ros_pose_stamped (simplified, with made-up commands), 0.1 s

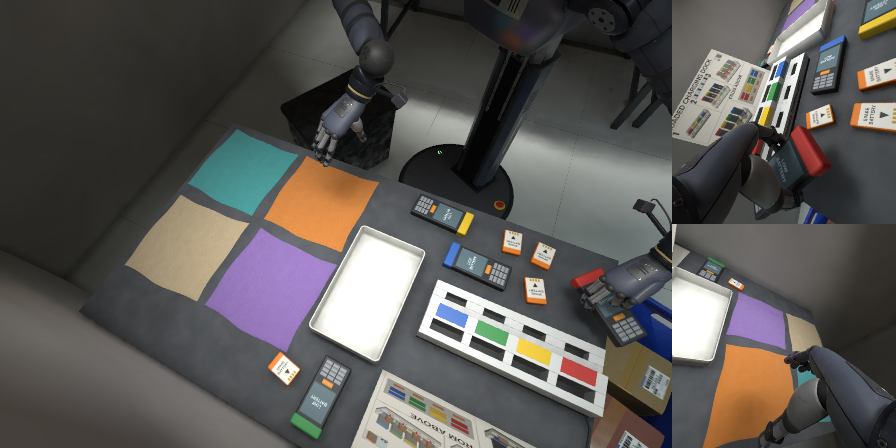R 623 22 200, 0 0 -100, 100 0 0, 96, tips 15 -12 123, 21 106 124, 4 106 125, -13 107 122, -28 104 102. L 367 630 90, 5 20 -98, -96 27 0, 63, tips 16 -9 124, 23 -87 126, 6 -86 125, -10 -43 56, -22 -42 51. Base. Camera 942 512 891, -23 -42 -88, -82 58 -6
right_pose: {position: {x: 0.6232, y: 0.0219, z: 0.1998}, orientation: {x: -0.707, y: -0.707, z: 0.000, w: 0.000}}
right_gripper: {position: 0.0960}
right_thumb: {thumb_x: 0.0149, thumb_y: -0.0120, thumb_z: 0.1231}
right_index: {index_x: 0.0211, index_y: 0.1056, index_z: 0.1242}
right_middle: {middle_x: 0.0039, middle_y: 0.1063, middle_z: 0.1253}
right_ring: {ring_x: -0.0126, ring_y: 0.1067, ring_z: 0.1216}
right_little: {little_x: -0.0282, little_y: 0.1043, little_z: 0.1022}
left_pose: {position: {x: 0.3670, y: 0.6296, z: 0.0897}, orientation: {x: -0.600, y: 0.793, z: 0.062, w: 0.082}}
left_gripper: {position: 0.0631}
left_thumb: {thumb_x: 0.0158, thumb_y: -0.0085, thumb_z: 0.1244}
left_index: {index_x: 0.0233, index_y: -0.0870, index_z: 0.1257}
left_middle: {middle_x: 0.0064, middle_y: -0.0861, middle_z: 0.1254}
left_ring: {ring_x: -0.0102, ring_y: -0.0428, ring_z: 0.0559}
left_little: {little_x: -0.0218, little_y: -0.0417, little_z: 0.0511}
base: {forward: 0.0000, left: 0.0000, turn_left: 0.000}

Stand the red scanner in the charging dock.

right_pose: {position: {x: 0.6230, y: 0.0218, z: 0.1997}, orientation: {x: -0.707, y: -0.707, z: 0.000, w: 0.000}}
left_pose: {position: {x: 0.3669, y: 0.6296, z: 0.0903}, orientation: {x: -0.600, y: 0.793, z: 0.063, w: 0.082}}
left_gripper: {position: 0.0477}
left_thumb: {thumb_x: 0.0157, thumb_y: -0.0285, thumb_z: 0.1223}
left_index: {index_x: 0.0227, index_y: -0.0811, index_z: 0.1257}
left_middle: {middle_x: 0.0056, middle_y: -0.0721, middle_z: 0.1225}
left_ring: {ring_x: -0.0103, ring_y: -0.0430, ring_z: 0.0555}
left_little: {little_x: -0.0215, little_y: -0.0417, little_z: 0.0511}
